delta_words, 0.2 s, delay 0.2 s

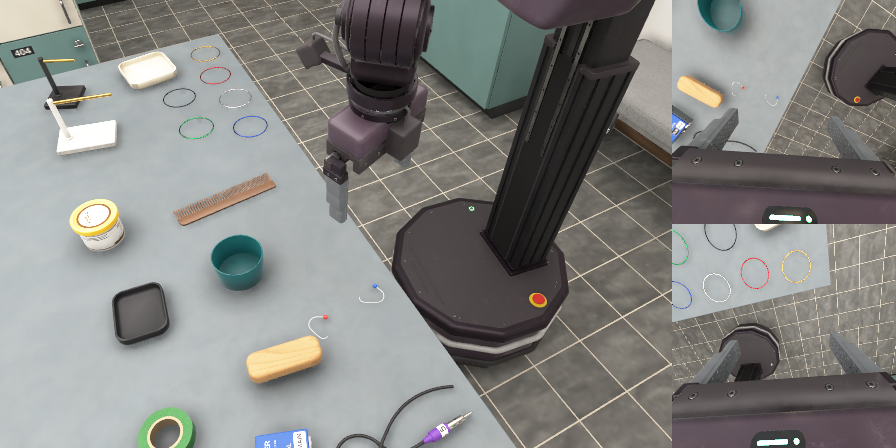R -217 397 1075, 0 100 0, -33 0 94, 110. L 38 422 440, -2 100 8, 67 -4 74, 110. Camera 1467, -1 75 66, 100 1 0

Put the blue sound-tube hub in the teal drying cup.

R right 0 tipaway 0 L right 9 up 7 near 18 tipnear 4 cw 2 tipright 1
